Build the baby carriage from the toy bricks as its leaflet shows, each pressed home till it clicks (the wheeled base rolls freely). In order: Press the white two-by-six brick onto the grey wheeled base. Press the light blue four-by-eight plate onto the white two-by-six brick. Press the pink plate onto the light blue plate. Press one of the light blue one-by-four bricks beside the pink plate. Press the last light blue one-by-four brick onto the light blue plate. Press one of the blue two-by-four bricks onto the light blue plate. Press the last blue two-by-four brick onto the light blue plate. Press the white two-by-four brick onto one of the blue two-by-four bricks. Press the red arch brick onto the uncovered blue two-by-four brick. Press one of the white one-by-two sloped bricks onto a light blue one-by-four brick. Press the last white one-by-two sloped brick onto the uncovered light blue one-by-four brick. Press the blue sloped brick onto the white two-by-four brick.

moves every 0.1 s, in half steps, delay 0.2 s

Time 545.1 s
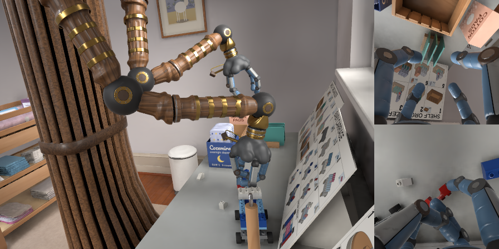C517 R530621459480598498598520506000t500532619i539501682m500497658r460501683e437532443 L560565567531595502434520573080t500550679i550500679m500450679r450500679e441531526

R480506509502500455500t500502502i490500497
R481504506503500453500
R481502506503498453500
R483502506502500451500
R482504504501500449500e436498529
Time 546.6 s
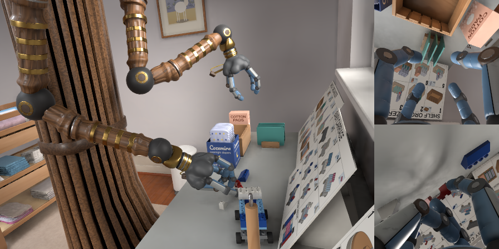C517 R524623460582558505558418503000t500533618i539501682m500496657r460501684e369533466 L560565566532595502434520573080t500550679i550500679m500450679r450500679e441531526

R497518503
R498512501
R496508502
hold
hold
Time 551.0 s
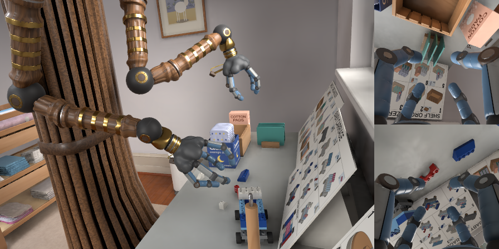C517 R515608460571570505570429505073t500454679i547500679m500547679r453500679e360528477 L560565567532595502434520573080t500550679i550500679m500450679r450500679e441531526

R524498500495498548500
R522500499497498543500
R519502503499498531500
R516504502498498521500
R508504503499498512500
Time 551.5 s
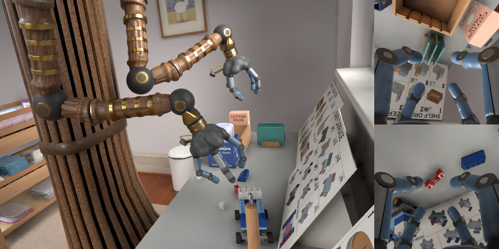C517 R520608460538592503592461508076t500452679i548500679m500547679r452500679e382536468 L560565567532595502434520573080t500550679i550500679m500450679r450500679e441531526

hold
hold
hold
R509514505499500513500
R518526507499500527500
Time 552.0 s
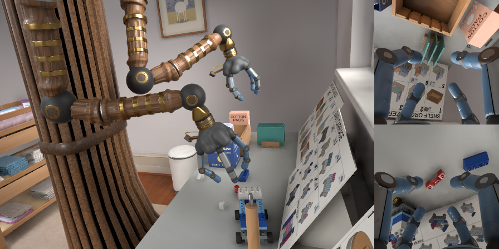C517 R521608460534594503594466508076t500452679i548500679m500547679r452500679e387537466 L560565567532595502434520573080t500550679i550500679m500450679r450500679e441531526

R524536505498498534500
R521544504498498534500
R519546503498500529500
R512546503499500522500
R503540501499498513500
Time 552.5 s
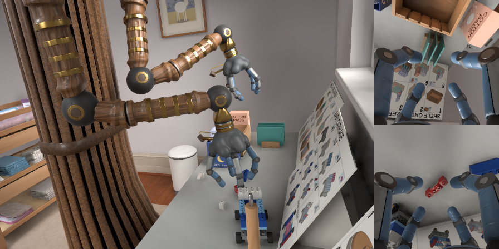C517 R526618461506600500599494509076t500452679i548500679m500547679r452500679e412538454 L560565567531595502434520573080t500550679i550500679m500450679r450500679e441531526

R496532502
R495522502
R496514502
hold
hold
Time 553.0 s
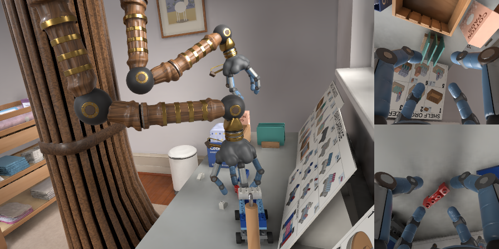C517 R527625461500600500600500510076t500452679i548500679m500547679r452500679e418537452 L560565567532595502434520573080t500550679i550500679m500450679r450500679e441531526

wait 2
Rt500505500i495500500m500494500r505500500
hold
Rt500505500i495500500m500494500r505500500
Rt500505500i495500500m500494500r505500500
Rt500505500i495500500m500494500r505500500
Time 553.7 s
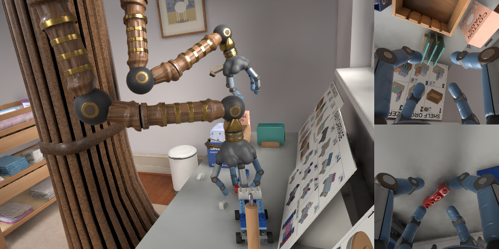C517 R527625461500600500600500510066t500457679i544500679m500542679r456500679e418537452 L560565567532595502434520573080t500550679i550500679m500450679r450500679e441531526

Rt500505500i495500500m500494500r506500500
Rt500505500i499500500m500494500r501500500
Rt500505500i500500499m500494499
Rt500505500i500500499m500494499r500500499
Rt500505500m500495500
